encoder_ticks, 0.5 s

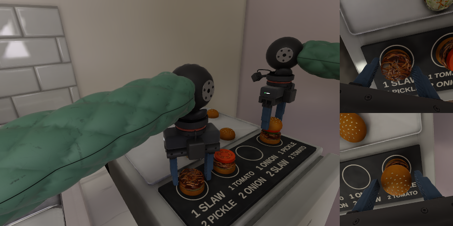R joints 18 42 -31 110 45 -100 27, 649 -311 80, 0 0 -100, 18 -98 0, 70. L joints 38 30 -69 110 46 -95 54, 590 22 46, -1 0 -100, -27 -96 0, 66. Torso joints 915. Base. Camera 304 190 337, 85 -37 -37, -41 -91 -5
2254,2523,1690,3299,2564,909,2353,70,2483,2388,1257,3294,2571,970,2660,66,915,0,0,2048

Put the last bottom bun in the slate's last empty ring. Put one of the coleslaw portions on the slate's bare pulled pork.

2366,2521,1657,3287,2626,851,2381,70,2542,2392,1277,3254,2629,961,2549,66,914,0,0,2048
